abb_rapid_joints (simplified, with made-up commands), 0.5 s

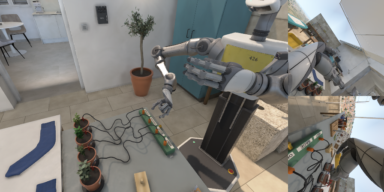R joints 12 73 -61 137 -26 -36 13, 477 -226 184, 81 -15 -56, 18 98 0, 42, tips 12 11 131, 16 91 132, 7 47 80, -11 43 71. L joints 54 57 -25 125 -143 32 -45, 572 26 613, 13 -98 12, -98 -15 -15, 104, tips 9 10 133, 25 -112 135, 7 -113 135, -11 -113 131. Torso joints 775. Base. Camera 960 249 777, -51 -64 -58, -79 62 2
T_ROB_R: MoveAbsJ [11.8,72.6,-60.6,137.2,-25.9,-35.9,13.0], v10, fine, tool0;
T_ROB_R: g_MoveTo 41.6;
T_ROB_R: Set_thumb [12.4,11.2,130.6];
T_ROB_R: Set_index [16.5,91.1,131.8];
T_ROB_R: Set_middle [7.1,46.7,80.1];
T_ROB_R: Set_ring [-10.8,43.2,70.8];
T_ROB_L: MoveAbsJ [54.1,57.1,-24.7,125.2,-143.2,32.4,-45.4], v10, fine, tool0;
T_ROB_L: g_MoveTo 103.7;
T_ROB_L: Set_thumb [8.8,9.9,133.1];
T_ROB_L: Set_index [24.9,-112.5,134.8];
T_ROB_L: Set_middle [6.5,-112.5,135.3];
T_ROB_L: Set_ring [-11.4,-113.2,131.3];
Set_torso [774.7];
Set_base [0.0,0.0,0.0];

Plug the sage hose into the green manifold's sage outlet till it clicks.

T_ROB_R: MoveAbsJ [16.8,80.1,-61.7,141.2,-15.2,-34.2,14.4], v60, fine, tool0;
T_ROB_R: g_MoveTo 41.8;
T_ROB_R: Set_thumb [12.6,10.8,130.6];
T_ROB_R: Set_index [16.5,91.0,131.8];
T_ROB_R: Set_ring [-11.3,43.2,70.2];
T_ROB_L: MoveAbsJ [54.1,57.2,-24.7,125.2,-143.2,32.3,-45.4], v10, fine, tool0;
Set_base [0.2,0.1,0.0];
